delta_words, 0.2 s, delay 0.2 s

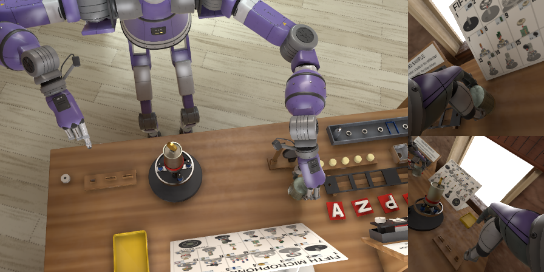R -313 904 474, 10 98 -19, 47 -22 -85, 51, tips 15 2 124, 15 91 126, 6 44 74, -10 41 66. L 331 1064 383, 0 100 0, -44 0 90, 51, tips 15 -14 124, 24 -80 126, 6 -80 125, -10 -40 60. Base. Camera 1147, 2 89 46, 100 -3 0

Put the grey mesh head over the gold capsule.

R right 0 open 1t500500500i500500500m500500500r500500500 L left 89 up 62 away 14 ccw 12 close 15t501478496i499512499m500511498r500499496 B500500500
